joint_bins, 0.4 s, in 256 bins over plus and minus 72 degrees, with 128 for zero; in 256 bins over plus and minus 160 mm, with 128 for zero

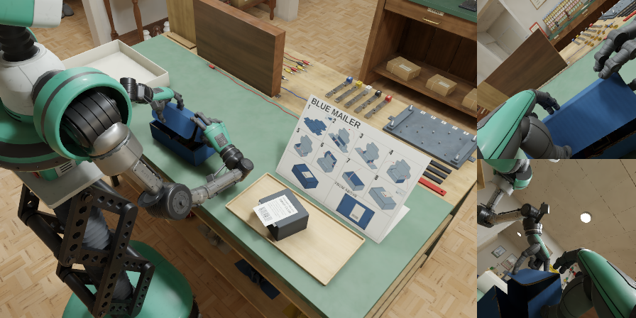R joints 12 22 -16 64 139 -85 -120, 416 -97 972, 22 93 -28, -6 30 95, 65, tips 15 6 124, 24 86 126, 6 86 125, -10 41 66, -21 39 60. L joints 19 28 -55 120 -11 -81 60, 413 38 967, 21 1 -98, -98 1 -21, 65, tips 14 -7 124, 24 -87 125, 6 -86 126, -10 -40 66, -21 -39 59. Torso joints 400. Base. Camera -266 -876 1847, 53 47 -71, 66 -75 0

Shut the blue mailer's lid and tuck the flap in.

128 128 128 128 128 128 128 166 127 130 128 128 128 128 128 128 128 128 128 128 128 128 128 126 130 124 128 117 133 135 162 127 128 128 128 129 128 128 129 128 128 128 128 128 128 128 128 128 128 128
